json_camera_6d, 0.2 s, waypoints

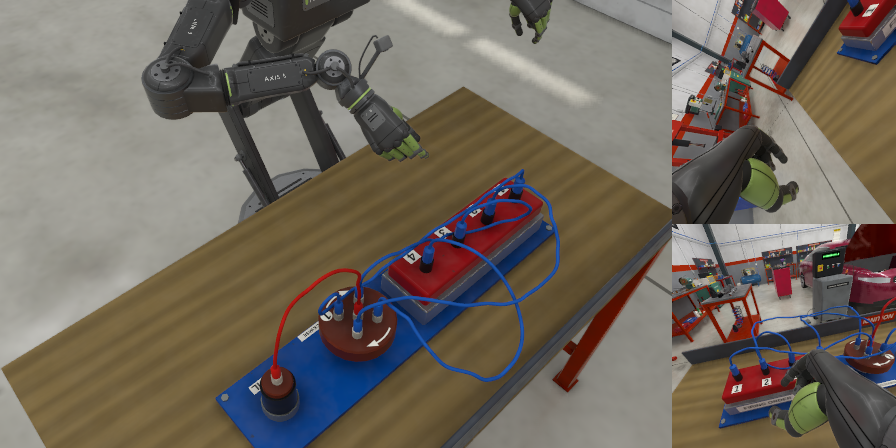R 162 -153 1162, 67 33 66, 27 73 -63, 18, tips 15 24 124, 15 71 125, 6 43 73, -10 41 65, -22 39 59. L 456 -451 1424, 24 45 86, -66 -57 49, 16, tips 15 -25 124, 15 -69 125, 7 -43 74, -10 -40 66, -21 -39 60. Base. Camera 1004, 0 -66 -76
{"right": {"position": [0.162, -0.153, 1.162], "rotation": [0.692, -0.601, -0.401, 0.266, 0.728, -0.632], "gripper": 0.018, "thumb": [0.015, 0.024, 0.124], "index": [0.015, 0.071, 0.125], "middle": [0.006, 0.043, 0.073], "ring": [-0.010, 0.041, 0.065], "little": [-0.022, 0.039, 0.059]}, "left": {"position": [0.456, -0.451, 1.424], "rotation": [-0.711, 0.686, -0.157, -0.660, -0.573, 0.486], "gripper": 0.016, "thumb": [0.015, -0.025, 0.124], "index": [0.015, -0.069, 0.125], "middle": [0.007, -0.043, 0.074], "ring": [-0.010, -0.040, 0.066], "little": [-0.021, -0.039, 0.060]}, "base": [0.000, 0.000, 0.000]}

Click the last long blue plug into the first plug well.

{"right": {"position": [0.135, -0.144, 1.179], "rotation": [0.665, -0.650, -0.369, 0.357, 0.710, -0.607], "gripper": 0.019, "thumb": [0.015, 0.023, 0.124], "index": [0.014, 0.071, 0.125], "middle": [0.006, 0.043, 0.073], "ring": [-0.010, 0.040, 0.066], "little": [-0.021, 0.039, 0.059]}, "left": {"position": [0.456, -0.450, 1.424], "rotation": [-0.711, 0.686, -0.157, -0.660, -0.573, 0.486], "gripper": 0.016, "thumb": [0.015, -0.024, 0.124], "index": [0.015, -0.069, 0.125], "middle": [0.007, -0.044, 0.073], "ring": [-0.010, -0.040, 0.066], "little": [-0.022, -0.039, 0.059]}, "base": [0.000, 0.000, 0.000]}
